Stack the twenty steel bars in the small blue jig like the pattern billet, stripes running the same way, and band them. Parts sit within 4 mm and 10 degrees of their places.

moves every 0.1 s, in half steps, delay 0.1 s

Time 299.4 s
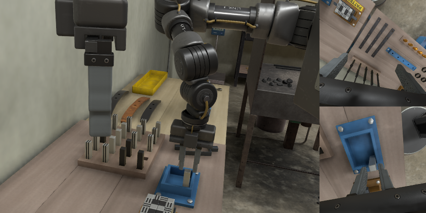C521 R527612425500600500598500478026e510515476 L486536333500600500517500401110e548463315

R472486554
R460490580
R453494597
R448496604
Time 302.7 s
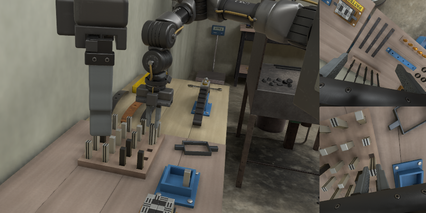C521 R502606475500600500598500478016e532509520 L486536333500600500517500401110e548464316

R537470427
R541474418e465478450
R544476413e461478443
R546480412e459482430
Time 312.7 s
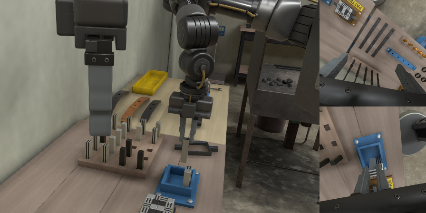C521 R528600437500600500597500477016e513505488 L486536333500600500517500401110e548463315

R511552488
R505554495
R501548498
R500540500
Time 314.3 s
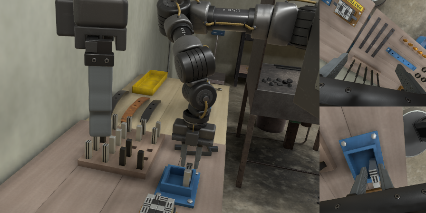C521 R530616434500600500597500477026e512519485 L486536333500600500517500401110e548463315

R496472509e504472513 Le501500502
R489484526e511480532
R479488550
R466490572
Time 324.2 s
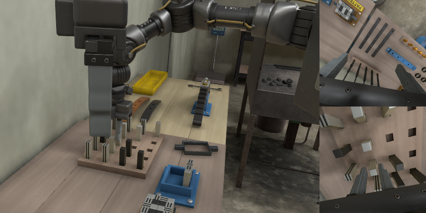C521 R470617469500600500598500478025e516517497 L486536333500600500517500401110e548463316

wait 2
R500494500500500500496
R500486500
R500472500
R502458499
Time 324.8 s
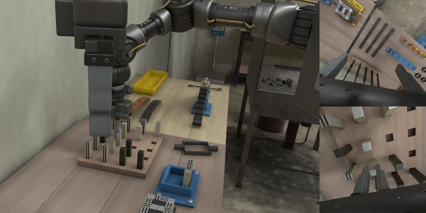C521 R470616469500600500598500478016e516516497 L486536333500600500517500401110e548463316

R503436497
R509414495
R526414489
R550438479
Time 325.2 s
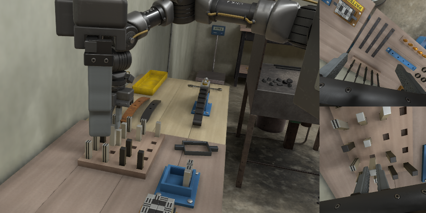C521 R471604469500600500598500478016e518509500 L486536333500600500517500401110e548463316

R571468472e517474524
R584488466e514486521
R591498462e511496518
R593500461e510498514
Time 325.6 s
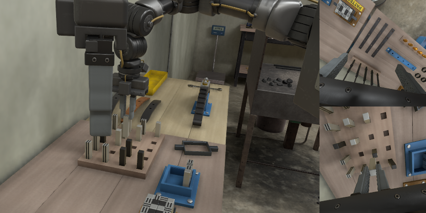C521 R484595463499600500598501478016e522503505 L486536333500600500517500401110e548463315

R593500461
R593500461501500498500
R592498459
R592500459
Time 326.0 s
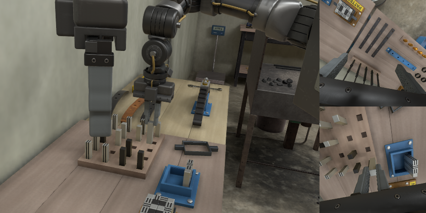C521 R503596456499600500598501478016e523503507 L486536333500600500517500401110e548464316

R589500462
R578500467
R559500475e486494473
R535500486
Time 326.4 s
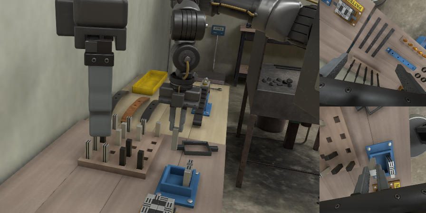C521 R521596448500600501598501478016e520503503 L486536333500600500517500401110e548463316

R515500494
R506500498500500500500
hold
hold
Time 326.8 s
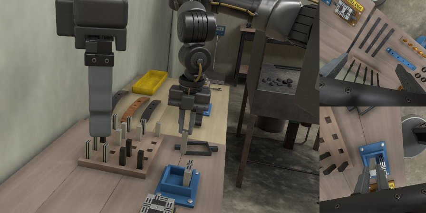C521 R525596446500600501598500478016e519502500 L486536333500600500517500401110e548463316

hold
R517512495
R532526489
R533540484
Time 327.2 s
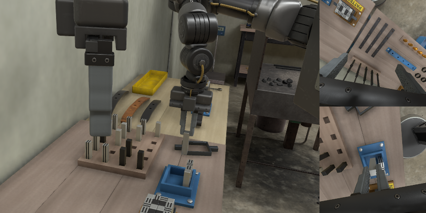C521 R528598445500600501598500478016e519503500 L486536333500600500517500401110e548463316

R522548483
R511554487
R504554493
R501548498
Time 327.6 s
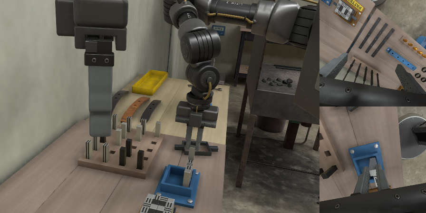C521 R531608442500600501598500478016e515511494 L486536333500600500517500401110e548463316

R500540500
R501526502
R500516500
hold
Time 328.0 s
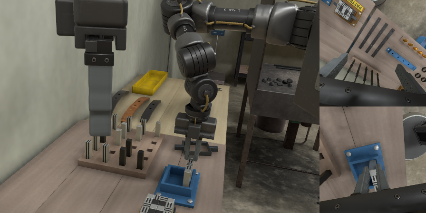C521 R531615443500600500598500478016e515519493 L486536333500600500517500401110e548463316

R500502500
hold
hold
R502498499500500500510
hold
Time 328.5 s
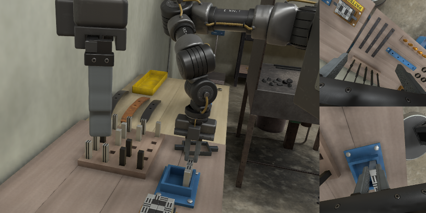C521 R531616443500600501598500478016e515520494 L486536333500600500517500401110e548463316

hold
R500500500
R500492500
R500476500e497474497
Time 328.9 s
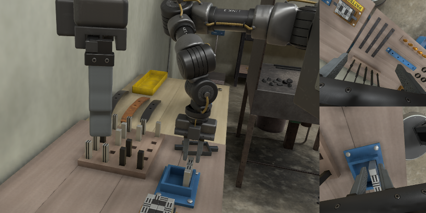C521 R532616442500600501598500478026e515520493 L486536333500600500517500401110e548463316

R496468501
R490474503
R471482506
R444486510
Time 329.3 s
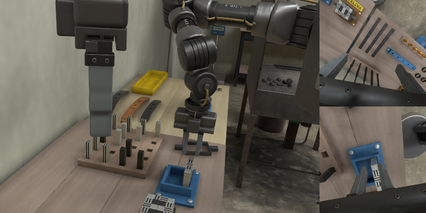C521 R530611443500600501598500478026e515515494 L486536333500600500517500401110e548463315

R419490515
R402494520
R395494519e507488517
R393496518e502488506
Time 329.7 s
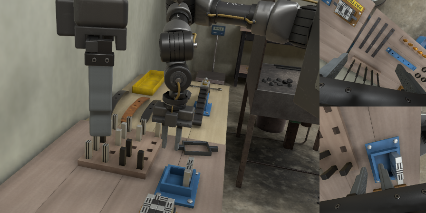C521 R513609446500600501598500478026e517513499 L486536333500600500517500401110e548463315

R393498518e496492495
R393502520e492498488
R391502520498500501500e490498478
R391508520
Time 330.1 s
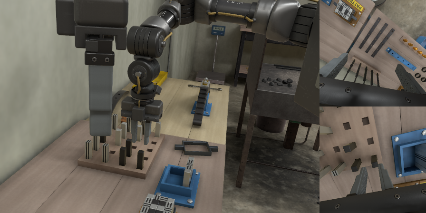C521 R491608450501600500598500478026e517511498 L486536333500600500517500401110e548463315

R397510519
R409510516
R432514511
R460516505
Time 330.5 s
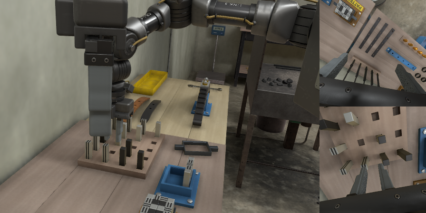C521 R470610454501600499598499478026e513513490 L486536333500600500517500401110e548463315

R482522503
R496526501
R502522501
R502510499
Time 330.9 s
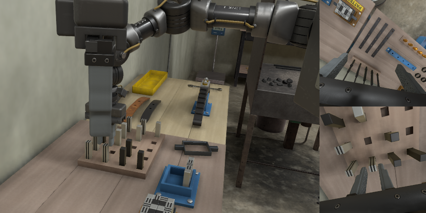C521 R467615455501600500598499478026e512517485 L486536333500600500517500401110e548463315

hold
R499500498
hold
hold
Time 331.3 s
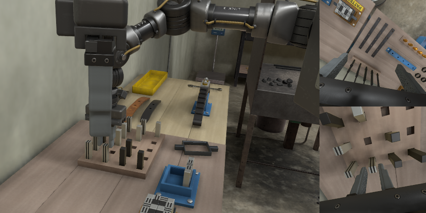C521 R467616454500600500598500478026e512517485 L486536333500600500517500401110e548463315

R500500500500500500487
hold
hold
hold
R502494499
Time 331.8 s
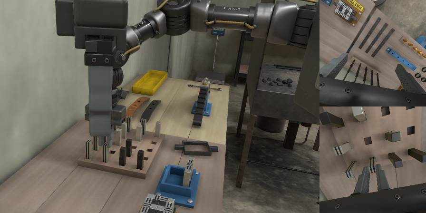C521 R467616454500600500598500478016e512518485 L486536333500600500517500401110e548463315

R502482499500500500496
R500460500
R500438500
R504424499e507446510
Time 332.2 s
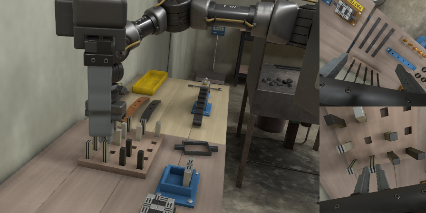C521 R467611454500600500598500478016e512515486 L486536333500600500517500401110e548463315

R511420495
R528430488499500498500
R553452475499500496500
R575476462498500494500
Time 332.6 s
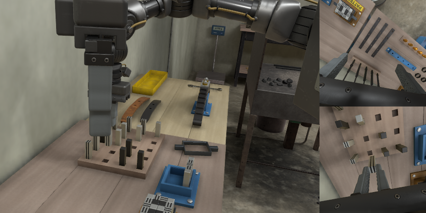C521 R470596453500600499598499478016e514505489 L486536333500600500517500401110e548463316

R589490454498500494500
R597498452498500492500
R600500451498500492500e501498504
R600500449498500492500e499480490
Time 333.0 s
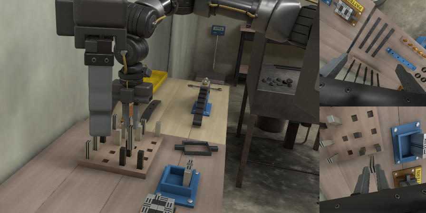C521 R489594444504600498597495478016e516503493 L486536333500600500517500401110e548464316

R600500449498500494500e496480480
R595502452500500494500e493490477
R584498458498500492500
R564500467
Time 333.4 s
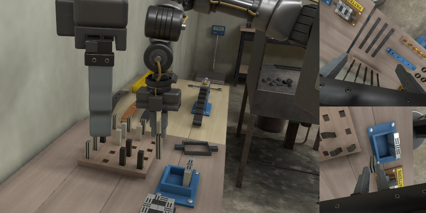C521 R508594434508600498597492478016e515500490 L486536333500600500517500401110e548463315

R538500481499500496500
R518500491
R507500496499500498500
hold
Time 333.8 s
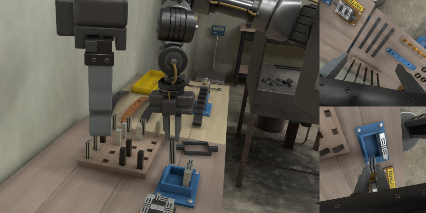C521 R516594430510599497597489478016e514501488 L486536333500600500517500401110e548463316

hold
R500498500
R510504497
R525518493
R534532486501500502500
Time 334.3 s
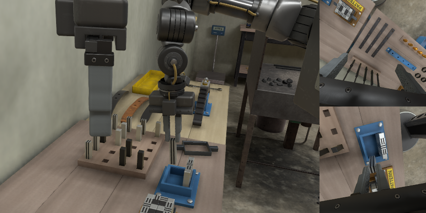C521 R516595430511599497597489478016e514501487 L486536333500600500517500401110e548463315

R529542484
R517548485
R508552491
R501550498
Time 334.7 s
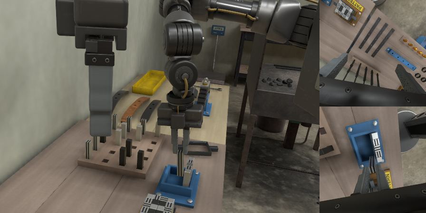C521 R522603427510599497597490478016e512508484 L486536333500600500517500401110e548463315

R500544500
R500532500e497520497
R502520499e498508494
R502512499
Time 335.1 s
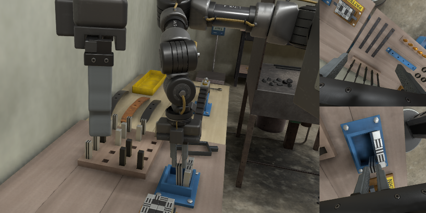C521 R522612427510599497597490478016e511515482 L486536333500600500517500401110e548463315

hold
hold
hold
R500498500500500500510
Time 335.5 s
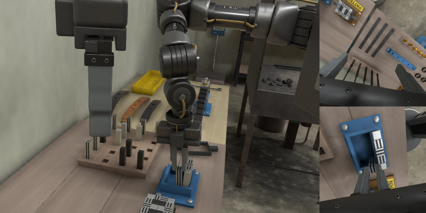C521 R522614426510599497597490478016e511516482 L486536333500600500517500401110e548463316

hold
hold
hold
hold
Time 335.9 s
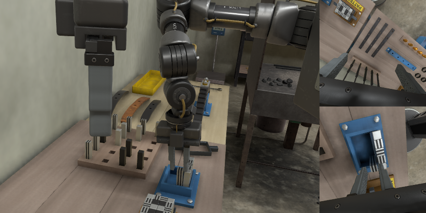C521 R522614426510599497597490478026e511516482 L486536333500600500517500401110e548463316

hold
R500496500
R500488500
R499480502
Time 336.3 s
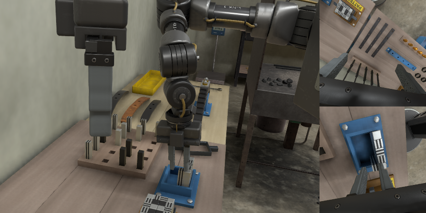C521 R522613426510599497597490478026e511516482 L486536333500600500517500401110e548463316

R495478505
R482480516501500502500
R465486529501500504500
R448490544502500506500
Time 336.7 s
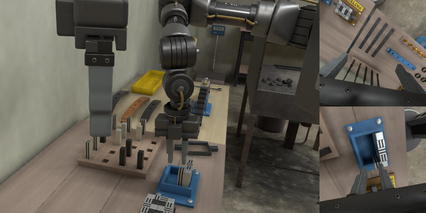C521 R519609429509600497597491478026e511512484 L486536333500600500517500401110e548463316

R436494553502500508500
R432498559502500508500
R432502559502500506500
R436506553502500506500e511498526
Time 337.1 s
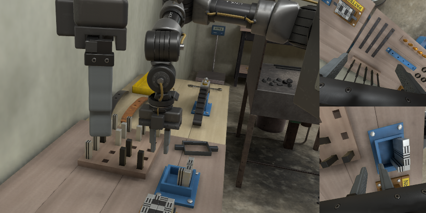C521 R504608441504600499597496478026e515511494 L486536333500600500517500401110e548463316

R441510548502500508500e508496523
R455514538
R475520522501500504500
R490526509
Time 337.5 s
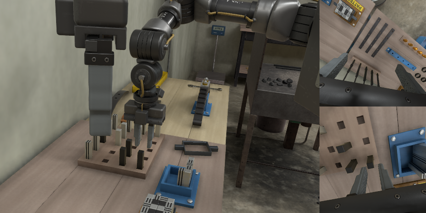C521 R495612449501600500598499478026e516511497 L486536333500600500517500401110e547463315

R497526503
R500520500501500502500
R499510498
hold
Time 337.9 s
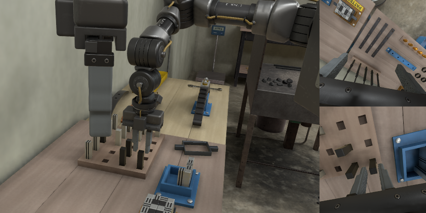C521 R494616449500600500598500478026e516514497 L486536333500600500517500401110e547463315

hold
hold
R502500499500500500487
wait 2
R500498500
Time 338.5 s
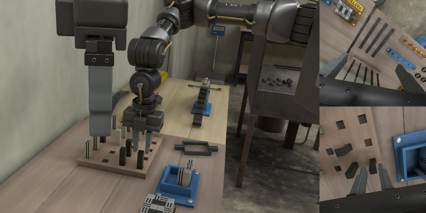C521 R495616449500600500598500478023e516514496 L486536333500600500517500401110e547463315

hold
hold
R500494500500500500496
R500486500
R500472500
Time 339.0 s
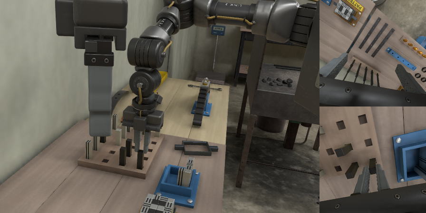C521 R494615449500600500598500478016e516514496 L486536333500600500517500401110e547463315

R500458500
R503450497
R509446495
R523450487499500496500
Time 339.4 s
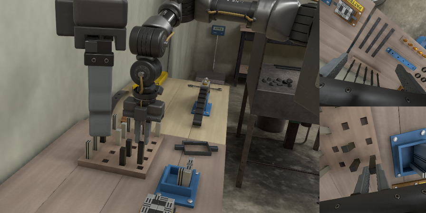C521 R495607449500600500598500478016e517510498 L486536333500600500517500401110e547463315

R540454474498500494500
R558462463500500492500
R568468454498500492500e494476479
R572476455498500492500
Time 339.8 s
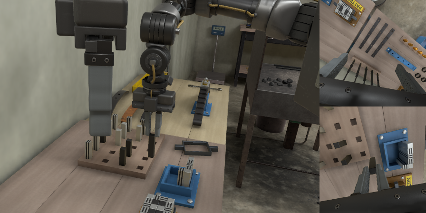C521 R504598443504600499597496478016e517504497 L486536333500600500517500401110e547463315

R565480459498500492500
R549486469498500492500
R530492481498500494500
R514496492
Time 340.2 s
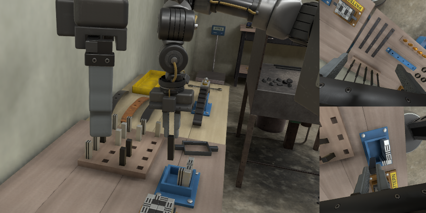C521 R516594436508600498597491478016e516501493 L486536333500600500517500401110e547463315

hold
hold
hold
R517512495
R533526491499500498500
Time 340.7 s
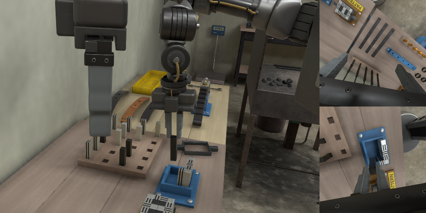C521 R517594435509600498597490478016e515501492 L486536333500600500517500401110e547462315

R535540484
R522546481
R511552487
R505552495
